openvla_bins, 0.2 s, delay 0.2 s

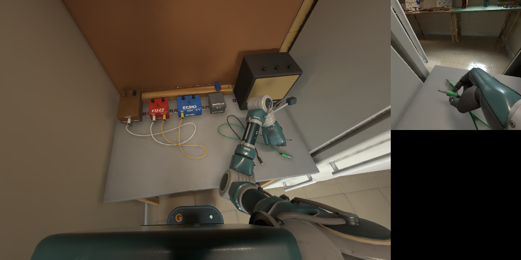R 391 47 669, 61 28 74, 9 90 -42, 2, tips 16 34 124, 16 58 125, 7 45 63, -10 42 56, -22 41 51. Base. Head -1 59. Camera 669, 0 -51 -86

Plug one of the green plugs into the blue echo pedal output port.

111 125 128 134 111 103 0 128 128 128 128 128 128 128 128 128 128 128 128 128 128 128 128 128 128 128 128
